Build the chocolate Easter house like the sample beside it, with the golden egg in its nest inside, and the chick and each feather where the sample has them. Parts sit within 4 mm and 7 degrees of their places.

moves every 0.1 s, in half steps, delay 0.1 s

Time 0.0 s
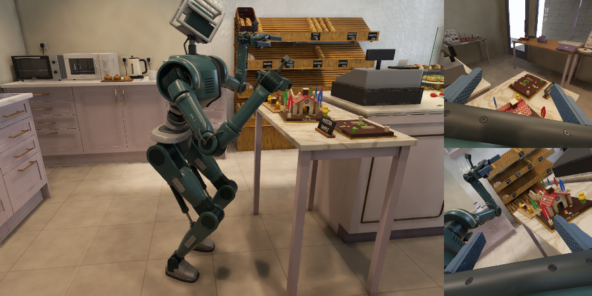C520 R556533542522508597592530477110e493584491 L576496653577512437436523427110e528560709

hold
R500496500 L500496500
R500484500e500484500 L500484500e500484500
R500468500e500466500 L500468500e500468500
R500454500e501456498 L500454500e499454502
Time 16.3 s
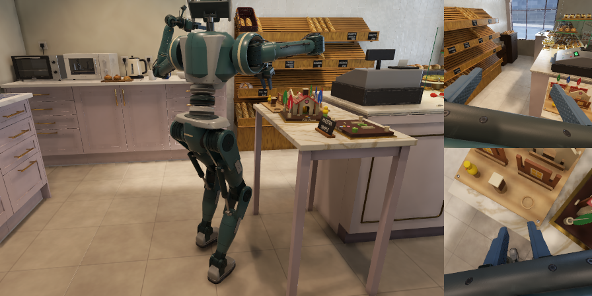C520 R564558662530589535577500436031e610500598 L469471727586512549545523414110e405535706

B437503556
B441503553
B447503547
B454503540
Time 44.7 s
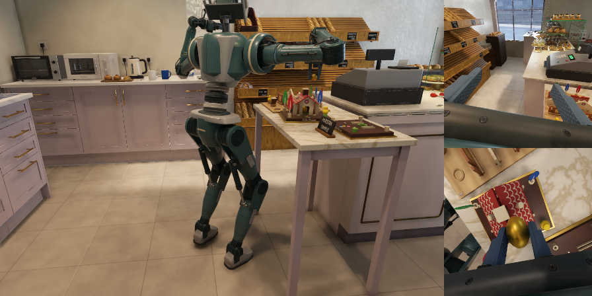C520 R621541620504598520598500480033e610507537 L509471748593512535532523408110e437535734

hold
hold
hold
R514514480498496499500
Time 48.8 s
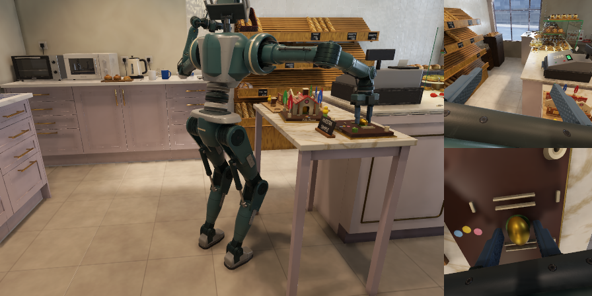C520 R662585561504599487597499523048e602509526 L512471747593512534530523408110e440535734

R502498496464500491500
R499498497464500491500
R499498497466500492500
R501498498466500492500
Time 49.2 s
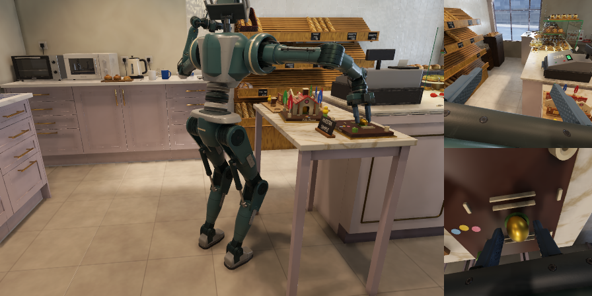C520 R663584560511591461597499523048e607510531 L512471747593512534530523408110e440535734

R501500498470500494500
R501498498476500495500
R501498498484500497500e514500516
R498500499490500497500
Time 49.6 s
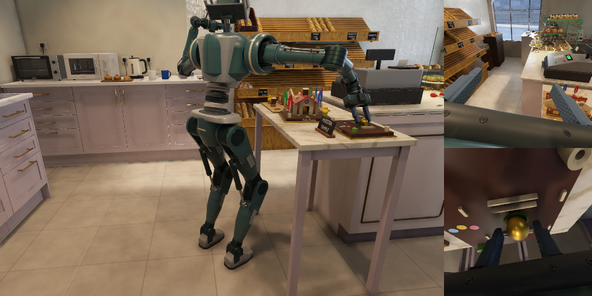C520 R663583560515579440597499524048e612512538 L512471747593512534530523408110e440535734

R500500500
hold
hold
hold
hold
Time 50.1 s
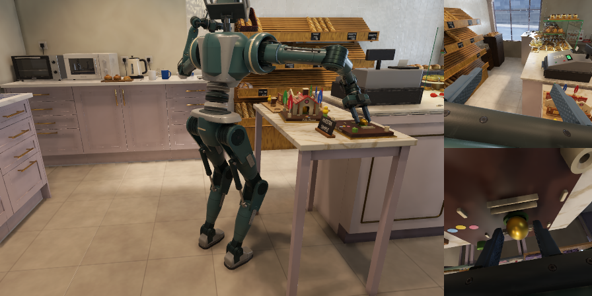C520 R663583560516577438597499524048e613512538 L512471747593512534530523408110e440535734

hold
hold
R501504498499498502500
R501506498499498502483
R501504498
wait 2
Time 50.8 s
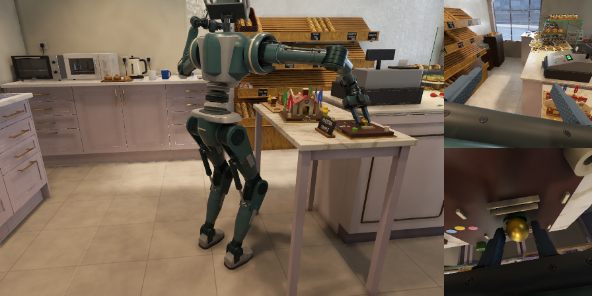C520 R663584560516577438597500525034e613512538 L512471747593512534530523408110e440535734

R500498500
R500488500504502500500
R499478502512504499500
R497476501521508497500
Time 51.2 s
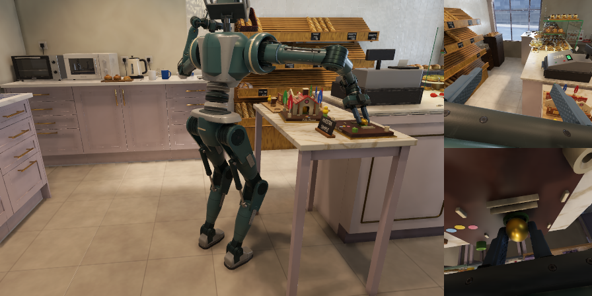C520 R663582560515578440597499523033e612512536 L512471747593512534530523408110e440535734

R499480502529512494500
R502486501534512494500
R501490503534512494500
R499494502534514494500
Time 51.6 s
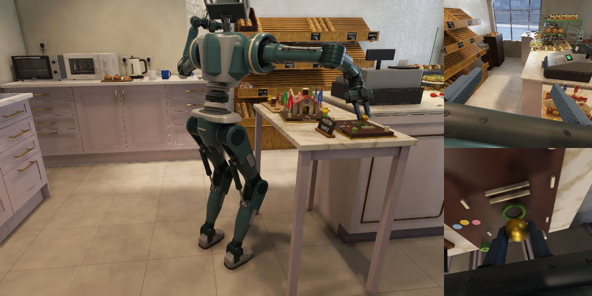C520 R663579560514588454598492516033e607510531 L512471747593512534530523408110e440535734

R499496502534514494500e466498470
R499496502534514494500
R499494502534514494500
R502496501536512495500e462504473 Le501500498
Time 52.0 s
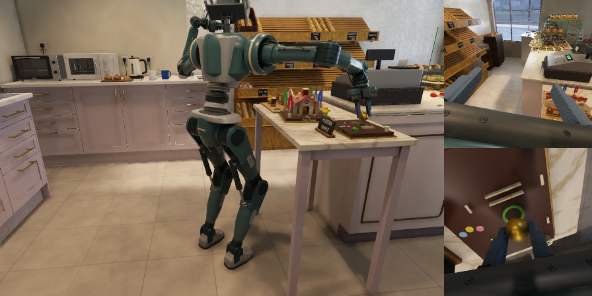C520 R663577560515597480599485500033e598509523 L512471747593512534530523408110e440535734

R501498503536512495500
R501500503534514494500
R500502500534514494500
R499502502534512494500
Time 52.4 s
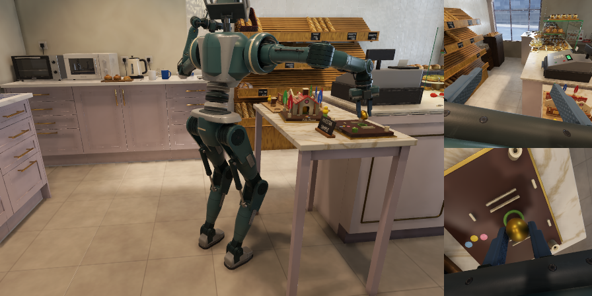C520 R663577561517598501598483488033e592510519 L512471747593512534530523408110e440535734

R499500502534512494500
R501500503534514494500
R501500503534514494500
R499502502534512494500
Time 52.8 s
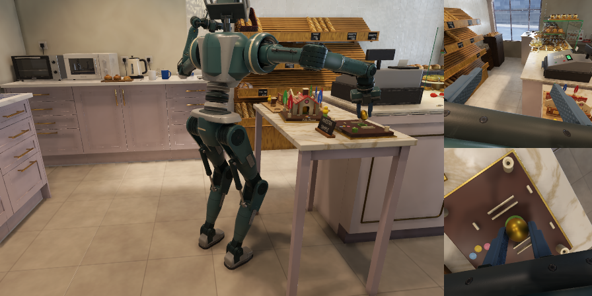C520 R663577561523594525595483474033e584511515 L512471747593512534530523408110e440535734

R500502500534512494500e466524488
R500504500534514494500
R501504503534514494500
R501504503534512494500
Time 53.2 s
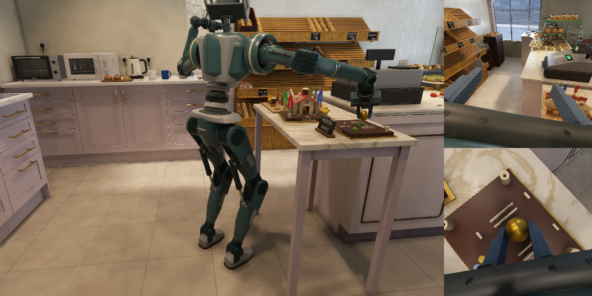C520 R663578561530584545591488461033e577515512 L512471747593512534530523408110e440535734

R499504502534512494500
R499504502529512496500
R500502500521510497500
R500500500515506496500
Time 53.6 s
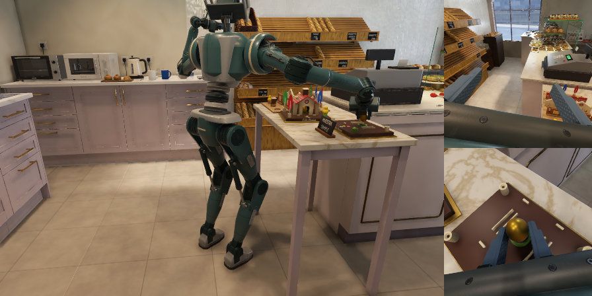C520 R663579562539570560586496450033e571522511 L512471747593512534530523408110e440535734

R500500500510502498500
hold
hold
hold
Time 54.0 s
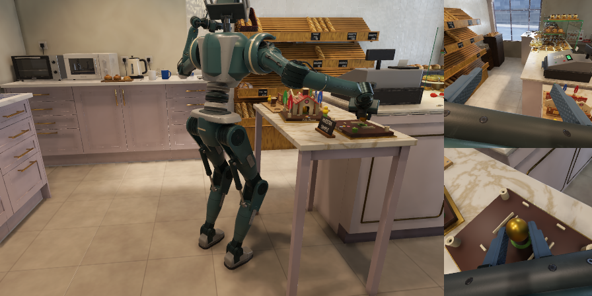C520 R663579562541564565585498448033e569526512 L512471747593512534530523408110e440535734

R498514499e501510503
R498526499501500503500e505514504
R500526500e503510504
R500520500e505506503
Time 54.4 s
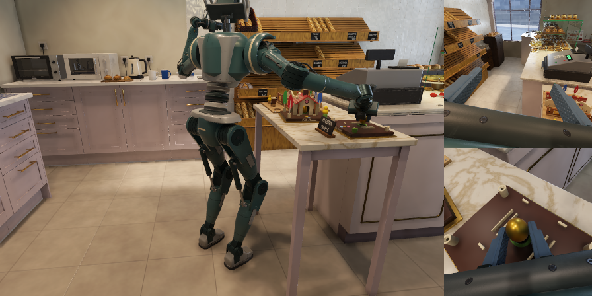C520 R663582562541564565585499447033e569527512 L512471747593512534530523408110e440535734

R500512500e504504502
R500506500500502500515e502504501
Re500502500
hold
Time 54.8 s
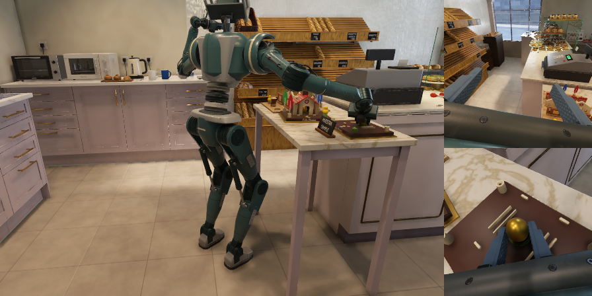C520 R663585562541564565585500447036e570528512 L512471747593512534530523408110e440535734

hold
R498496499
R495476491
R490456484
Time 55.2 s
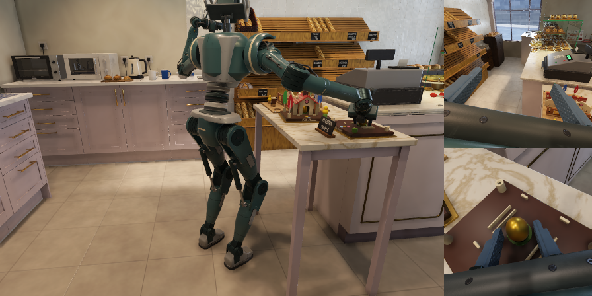C520 R663585562541564565585500447048e569528512 L512471747593512534530523408110e440535734

R487444496497498501500
R485438517
R487434545497500501500e496470494
R487432567496500503500e506468496
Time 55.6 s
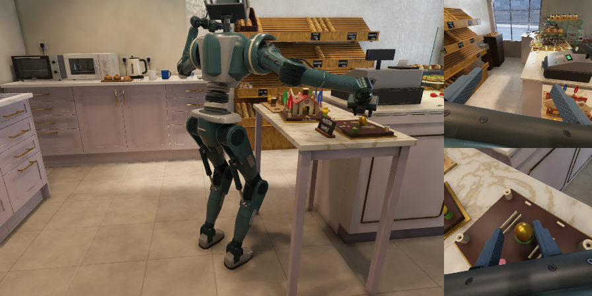C520 R660573561540565564585499448048e566523510 L512471747593512534530523408110e440535734

R485434580496498503500e516466499
R484438583496498503500e520468501
R482446587496498503500
R478454590496498503500
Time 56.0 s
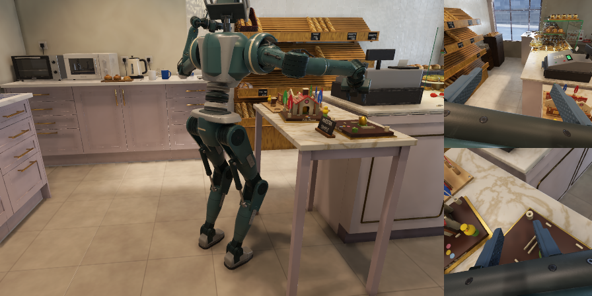C520 R656557580538568562585499448048e570514510 L512471747593512534530523408110e440535734

R474468594496498503500
R470482597496498503504e550482516
R467492600496498505500e557490521
R463498598494498504500e565492527
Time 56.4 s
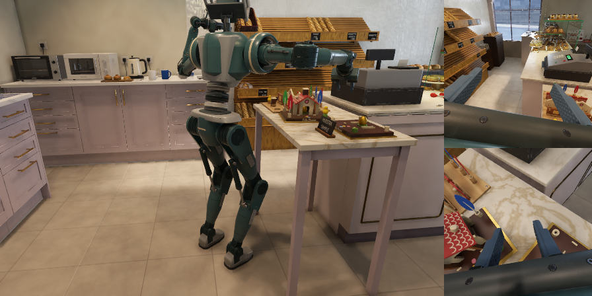C520 R651551598536571561586499450050e578510512 L512471747593512534530523408110e440535734

R461500597494498504500e569494532
R459500598496500503500e574500541
R455500596496500503500
R454500593496498505500
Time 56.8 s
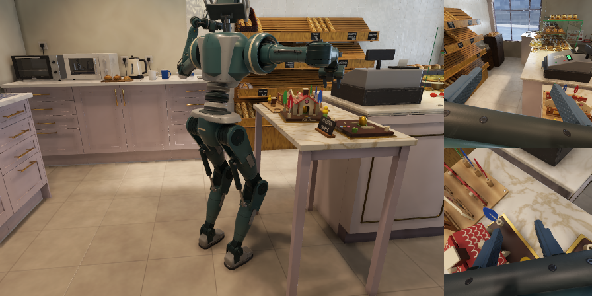C520 R642551623534574558587499451052e597509523 L512471747593512534530523408110e440535734

R454500593494498504500
R452502592494498504500
R450500593496498505500
R448500593496498505500e572500602
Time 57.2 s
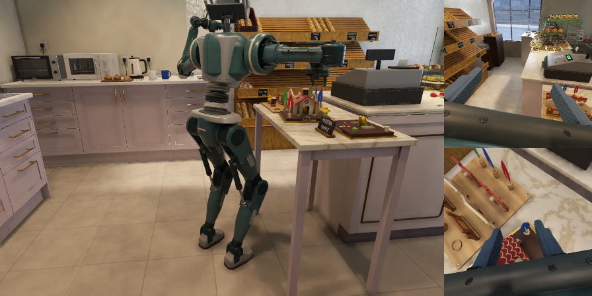C520 R633551641531577556588499452052e611509535 L512471747593512534530523408110e440535734

R447502590494498504500e563496611
R447504590495498502500e552494617
R443508588496498503500e540498618
R441514585496498505500e530502620
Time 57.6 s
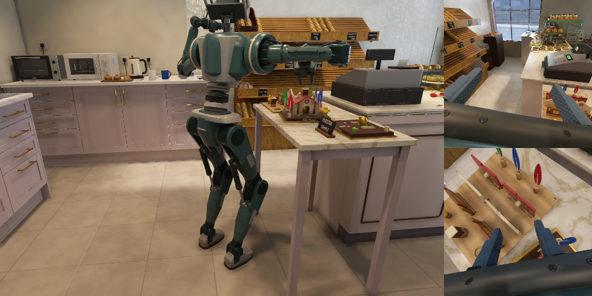C520 R621552661528580553589500453052e625509559 L512471747593512534530523408110e440535734

R440522582494498504500e517504620
R440526582495498502500
R438528581496498503500
R437532578496498505500
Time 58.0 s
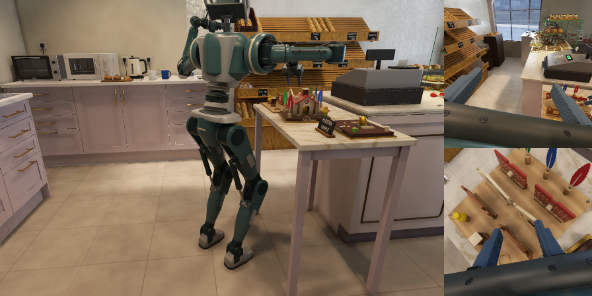C520 R606557682525583549589500455052e629511592 L512471747593512534530523408110e440535734

R438536576494498504500
R438536576495498502500e474512603
R436536576496498503500
R437534574496498503500
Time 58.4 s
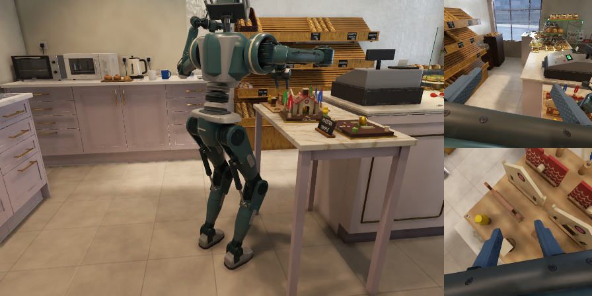C520 R594564697523586546590500456052e625513610 L512471747593513534530523408110e439535734

R448530561496498503500
R460526549
R473516533499498502500
R483510521
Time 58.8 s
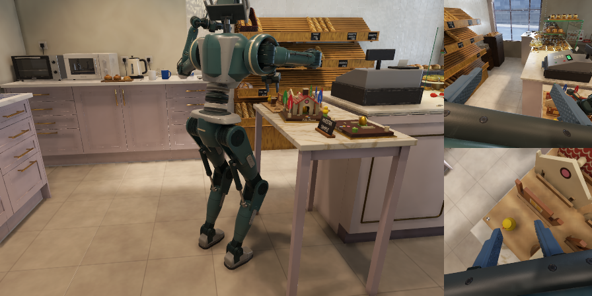C520 R583570711521587544590500456052e617517627 L512471747593512534530523408110e439535734

R493504510500500500500
hold
hold
hold
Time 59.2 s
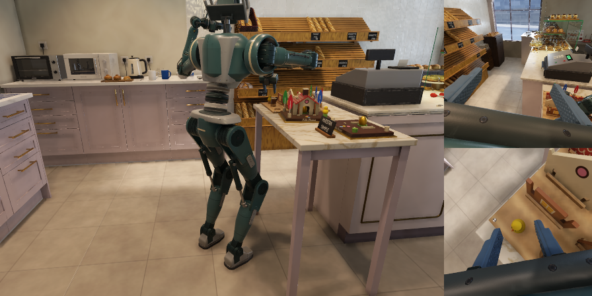C520 R580572713521588544590500457052e614518630 L512471747593512534530523408110e439535734

hold
hold
R502498501
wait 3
R498520504
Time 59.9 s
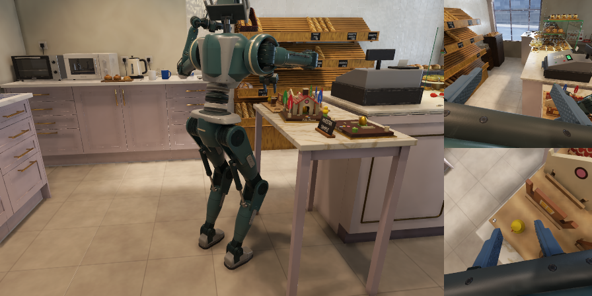C520 R581572714521587544590500457052e615518630 L512471747593512534530523408110e439535734

R496540507
R497548510
R502544510501498498500
R503536508
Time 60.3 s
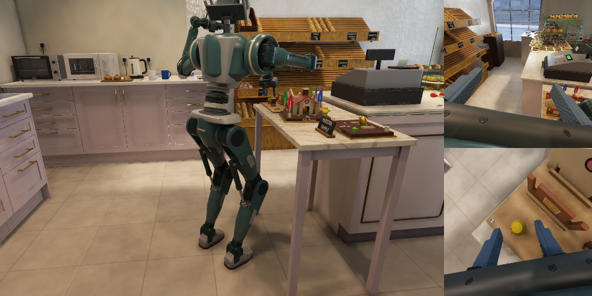C520 R580578715521588544590500457052e613522631 L512471747593512534530523408110e439535734

R502528505
R503518504
R501510503
R499504502
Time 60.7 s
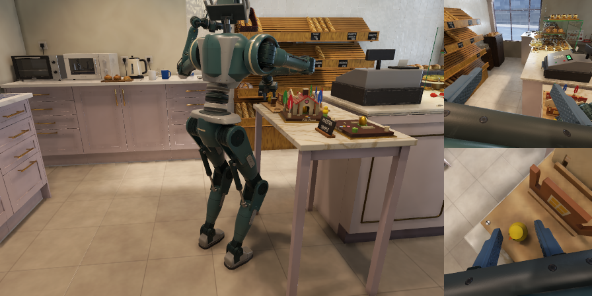C520 R581585716521587544591500458052e612525631 L512471747593512534530523408110e439535734

R500502500
hold
R500500500500500500475
hold
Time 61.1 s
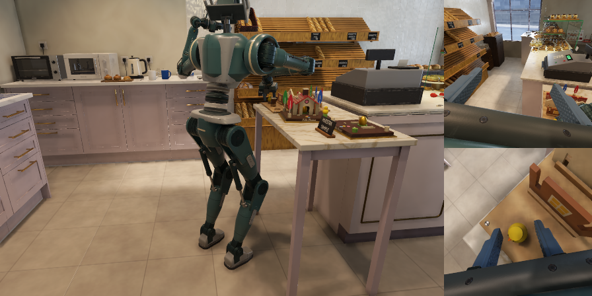C520 R581585716521587544591500458052e612526631 L512471747593512534530523408110e439535734

hold
hold
hold
hold
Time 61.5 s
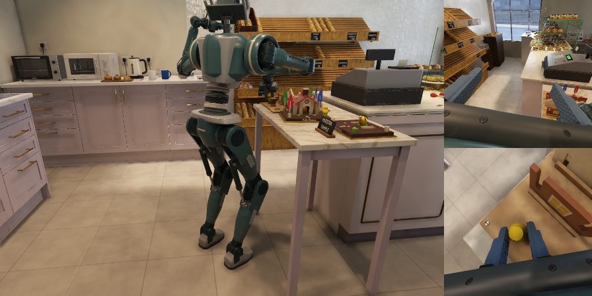C520 R581585716521587544591500458029e612526631 L512471747593512534530523408110e439535734

R501490498
R505470494
R518454478
R537448456
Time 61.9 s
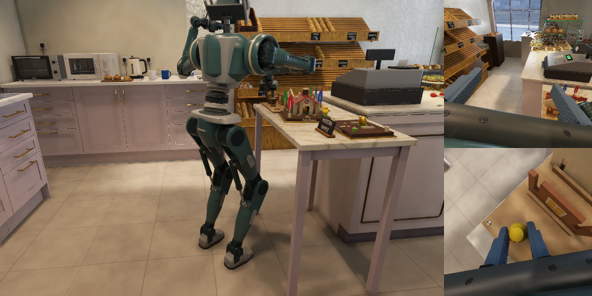C520 R582581715521587544591500458029e613524631 L512471747593512534530523408110e439535734

R548444439
R555442429e544462424
R557444425e541460416
R556448423
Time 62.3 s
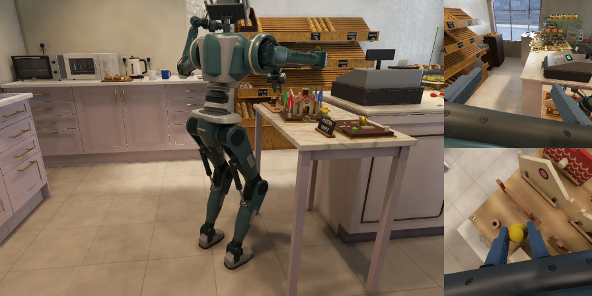C520 R592569702521587544591500458029e622517618 L512470747593512534530523408110e439535734

R556456418
R555462416
R555472411
R553482406
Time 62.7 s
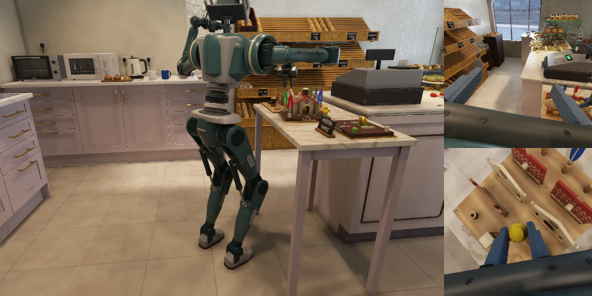C520 R606559681521587545591500458029e629511590 L512471747593512534530523408110e439535734

R549488404e498490381
R548490403e485490381
R544490401e474496380
R542490400e462498379
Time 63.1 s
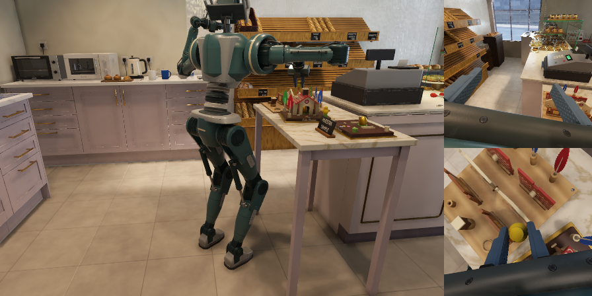C520 R616556659521587544591500458029e626510563 L512471747593512534530523408110e439535734

R540488400
R539488399
R537490398
R537488398
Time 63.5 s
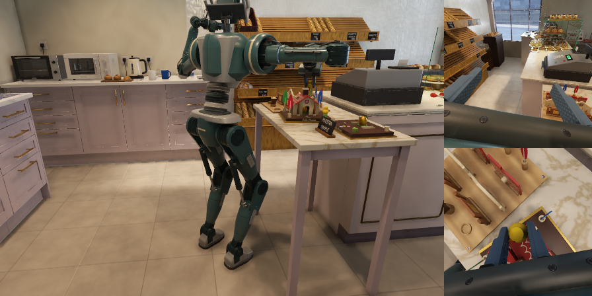C520 R625553637521587544591500458029e612509537 L512471747593512534530523408110e440535734

R535488397e417504410
R533490396e414508422
R531492395e412508434
R530496394e412506448
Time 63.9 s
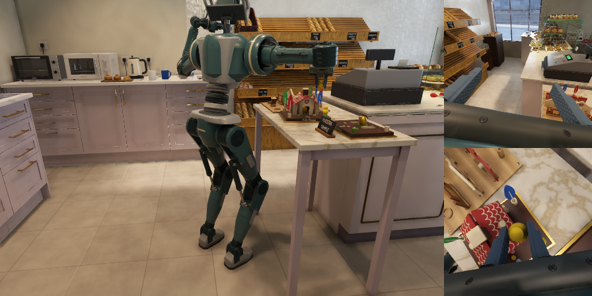C520 R631551617521587544590500457029e598510523 L512471747593512534530523408110e439535734

R527502395e414510453
R523512395e417510461
R520522396498498499500e425506472
R518528395e432510480
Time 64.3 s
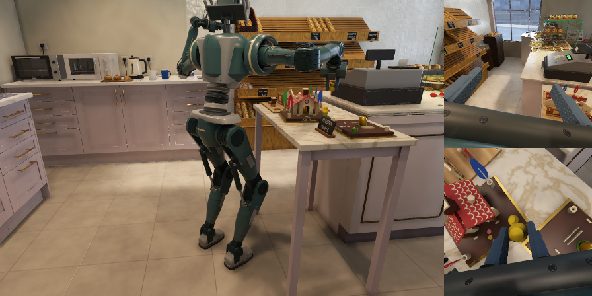C520 R637553591521587544591499458029e575512511 L512471747593512534530523408110e439535734

R515532396
R514538398
R512542399
R511544401e464512496
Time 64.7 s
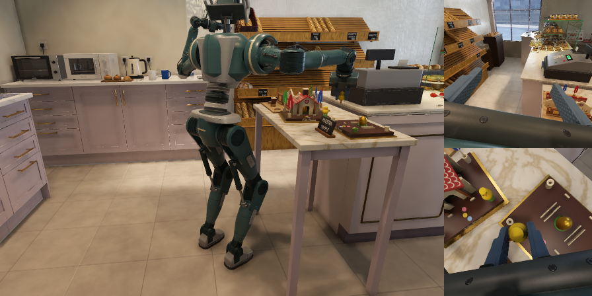C520 R640560571521587544591499458029e565513509 L512471747593512534530523408110e439535734

R511544401e474516498
R510544402e482518500
R509540409e487514500
R508536424e497512501
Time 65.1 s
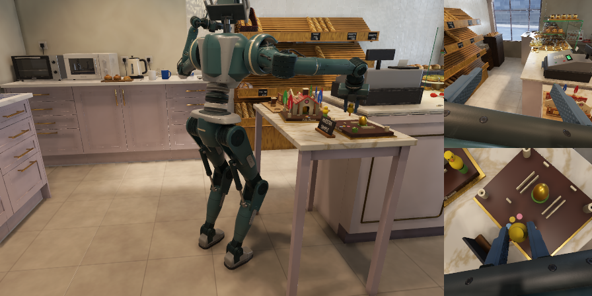C520 R642570549521587544591499458029e558517508 L512471747593512534530523408110e439535734

R506526443
R504516464
R503508481
R501504494
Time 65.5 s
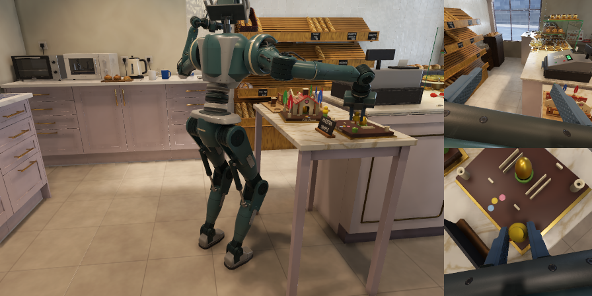C520 R643575538521587544591499458029e557519508 L512471747593512534530523408110e439535734

hold
hold
R500510500497500501500
R500522500
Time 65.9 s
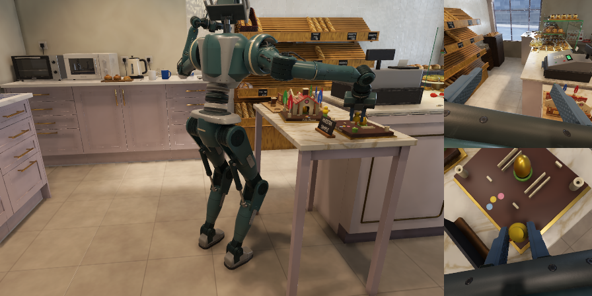C520 R643575537521588543591499458029e557519508 L512471747593512534530523408110e439535734

R500528500
R500526500
R500520500
R500516500
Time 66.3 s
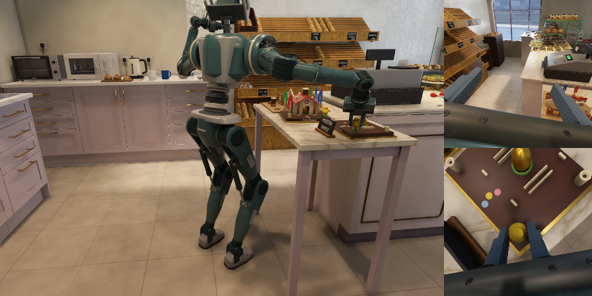C520 R643581537521588542591499458029e558520509 L512471747593512534530523408110e439535734

R500510500
R500504500499500502515
R500504500
hold
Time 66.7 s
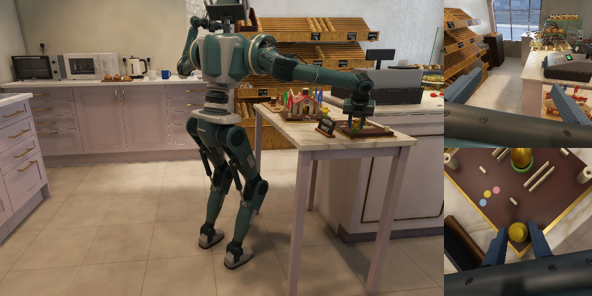C520 R643583537520588542591500458043e559520509 L512471747593512534530523408110e439535734

hold
R500494500
R498474495e489500499
R495454493
